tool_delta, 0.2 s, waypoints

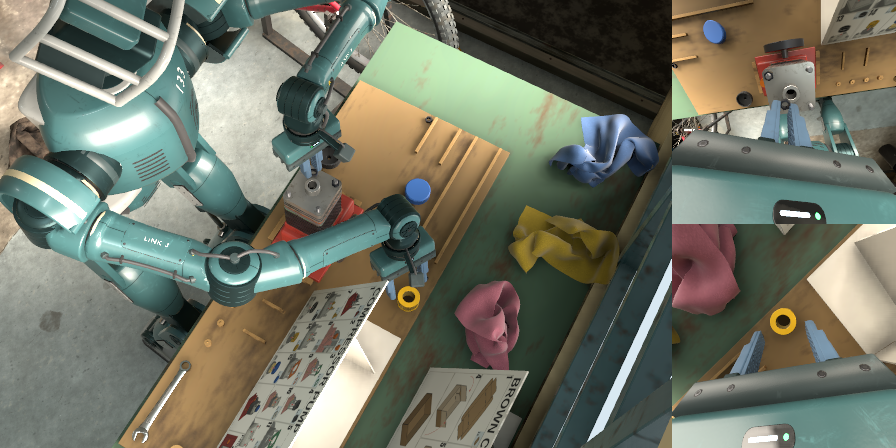R 121 1609 588, 13 97 -23, -87 0 -50, 58. L -54 1425 740, 4 100 -5, -79 1 -62, 12. Base. Camera 1696, -1 91 40, 100 1 0

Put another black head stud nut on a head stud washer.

R500500500 L496541507500500480488 B500500500
